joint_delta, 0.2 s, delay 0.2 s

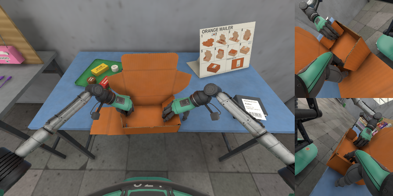R joints 22 38 -31 94 80 -75 -70, 407 -139 34, 0 8 -100, -5 100 8, 83, tips 15 1 126, 21 100 126, 4 100 125, -13 96 121, -28 97 106. L joints 27 33 -37 91 70 -68 -68, 449 108 18, 15 0 -99, 2 100 0, 0, tips 15 -38 124, 20 -50 125, 5 -50 125, -12 -49 121, -27 -48 109. Torso joints 326. Base. Head 0 48. Camera 97 -1 577, 63 0 -77, 0 -100 0

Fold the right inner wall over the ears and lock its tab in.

R504496497499497498504499t500500499i500500500m499499500r500500500l500500500 L498494495480497506489500t504469485i499514493m499506497r500504499l500501500 B500500500 E500500
